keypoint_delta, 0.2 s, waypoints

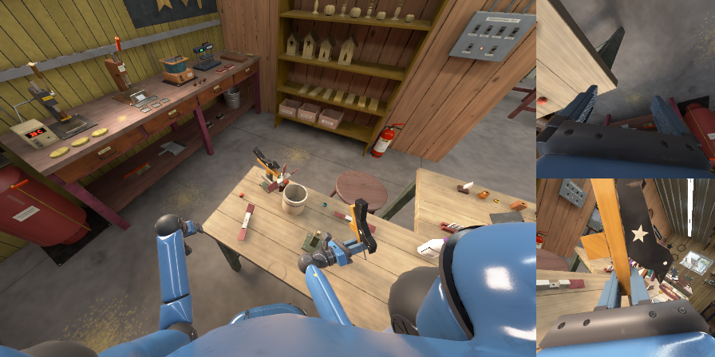R 359 681 256, 95 -13 29, 13 -66 -74, 21. L -351 767 330, -9 96 28, -93 2 -36, 94. Base. Camera 877, 0 76 65, 100 0 0

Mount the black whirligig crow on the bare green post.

R493500493491492516491498535 L500500500 B500500500
